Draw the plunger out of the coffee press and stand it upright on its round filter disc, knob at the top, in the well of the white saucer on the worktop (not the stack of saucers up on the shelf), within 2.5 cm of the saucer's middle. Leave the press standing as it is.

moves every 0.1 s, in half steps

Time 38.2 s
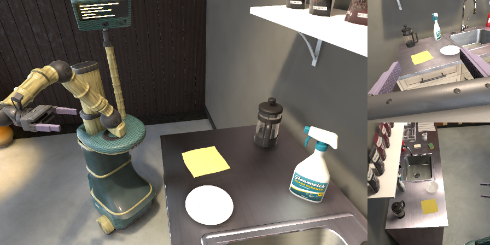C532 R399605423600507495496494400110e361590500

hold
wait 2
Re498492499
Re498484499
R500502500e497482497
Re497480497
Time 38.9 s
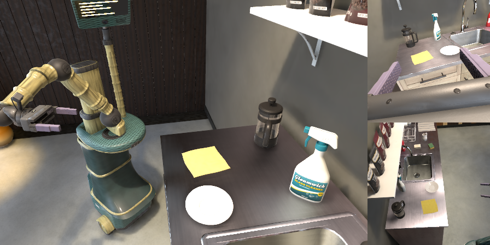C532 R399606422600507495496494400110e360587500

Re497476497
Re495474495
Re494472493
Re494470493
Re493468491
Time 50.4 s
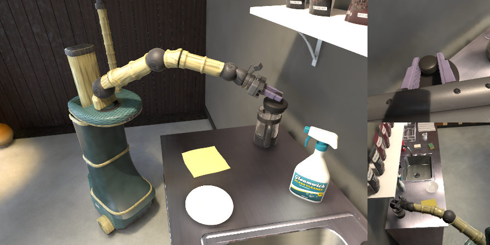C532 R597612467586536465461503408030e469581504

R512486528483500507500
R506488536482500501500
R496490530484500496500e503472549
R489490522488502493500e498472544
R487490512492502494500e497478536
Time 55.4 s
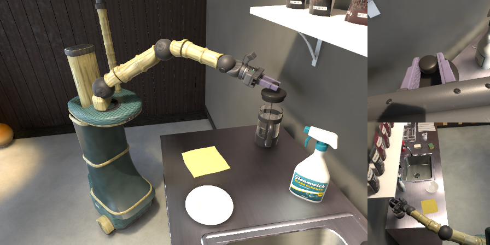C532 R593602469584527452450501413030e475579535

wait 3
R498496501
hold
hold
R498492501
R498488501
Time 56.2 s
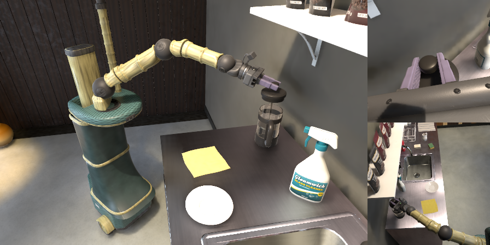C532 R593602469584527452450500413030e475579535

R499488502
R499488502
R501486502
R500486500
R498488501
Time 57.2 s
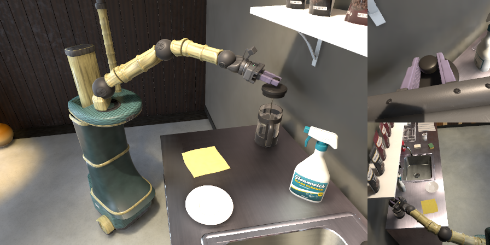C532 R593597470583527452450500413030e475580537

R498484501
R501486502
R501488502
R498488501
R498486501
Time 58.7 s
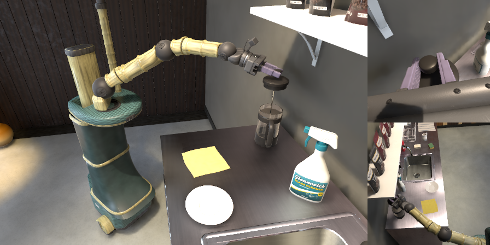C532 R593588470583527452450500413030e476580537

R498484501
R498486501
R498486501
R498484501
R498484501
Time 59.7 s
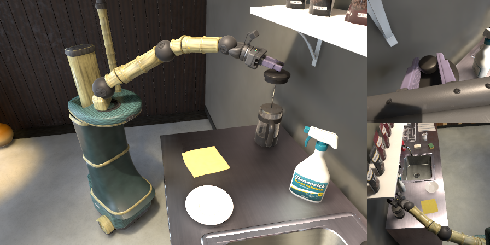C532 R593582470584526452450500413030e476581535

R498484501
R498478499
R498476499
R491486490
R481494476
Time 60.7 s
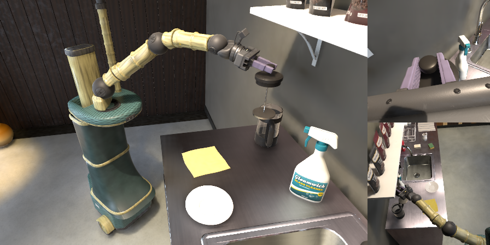C532 R577578450580526446444500417030e469570530

R428506414500512500500
R428510414500512500500
R427514414500512500500
R427520414500512500500
R432524419500510500500
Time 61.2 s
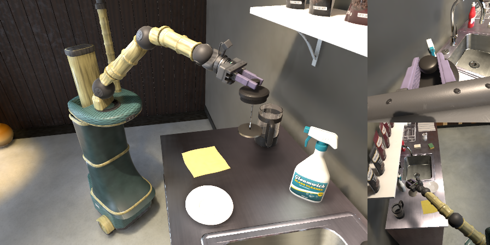C532 R560581428574526438435500424030e459561518

R447520436500508500500
R461516455501506502500
R470514467501504502500e461488449
R473512468500504500500e455490442
R458516453500506500500e455496442
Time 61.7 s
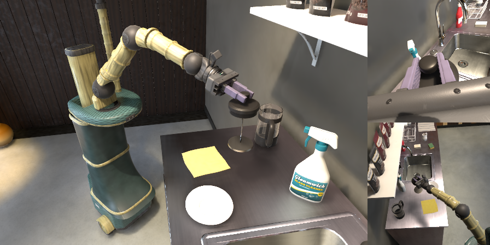C532 R548586413569526433431500428030e448557502

R448528440500506500500e453504436
R440534427499506498500e451508428
R434540421499508498500e454514430
R435546423500508500500e457522433
R438550426500508500500
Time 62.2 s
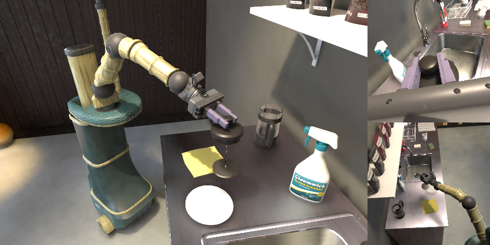C532 R532597393564526428425500433030e436560484

R441556429500508500500
R445562436500508500500
R455562450
R470554465498504501500
R482544478
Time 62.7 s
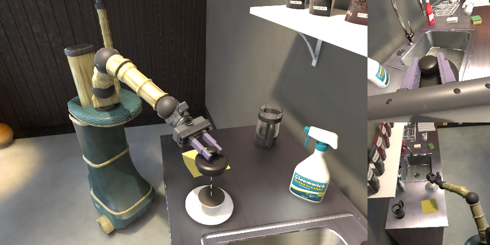C532 R520613379560525424422500437030e427570469

R492536492
R495526497
hold
R500502500
hold
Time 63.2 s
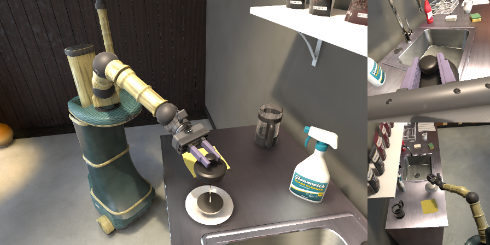C532 R520618378560525424422499438030e426573466

hold
R498500501
R499502502502500501500
R501506504
R503508503503500503500
R501510504
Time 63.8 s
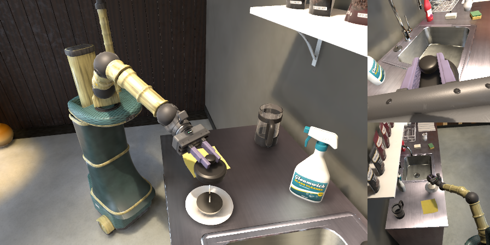C532 R520619378560528425422499438030e427573466

R501508504
R499510502
R500512500
R500510500
R500508500
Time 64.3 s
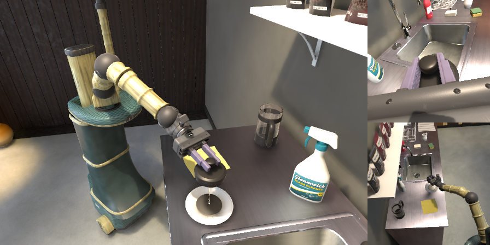C532 R520623379560528425422499438030e427574465

R498508501
R498510501
R500512500
R500498500
hold
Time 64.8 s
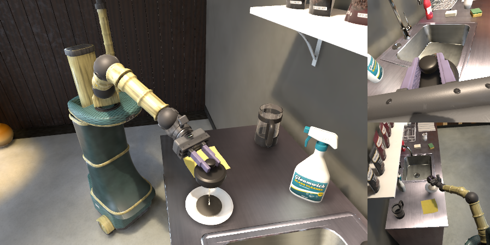C532 R520623379560528425422499437030e427575465

hold
hold
hold
hold
R499500498500500500530
hold
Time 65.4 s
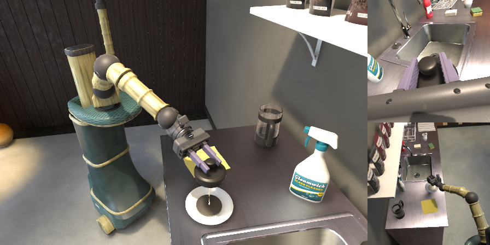C532 R520623378560528425422499438048e427575465

hold
hold
R495498505
R488492516
R477482529500500500531
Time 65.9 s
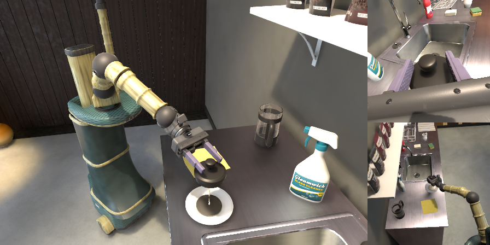C532 R518622381560528425422499438060e425573465

R465472547
R456464560500500500540
R453460563500500500520
R457462555
R469470540
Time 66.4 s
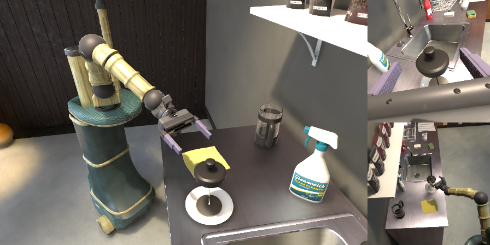C532 R507613395560528425422499438109e414558473

R482482524
R492492510
hold
hold
hold
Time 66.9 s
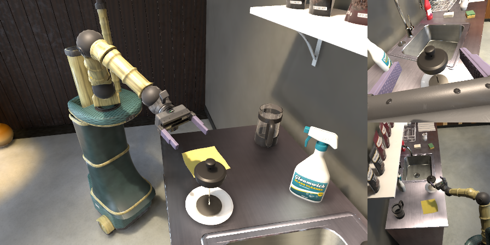C532 R505611397560528425422499438109e412555476

hold
hold
hold
hold
hold
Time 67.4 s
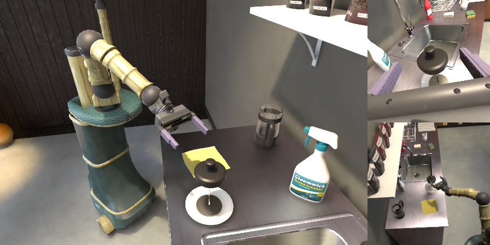C532 R505611397560528425422499438109e412555476

done
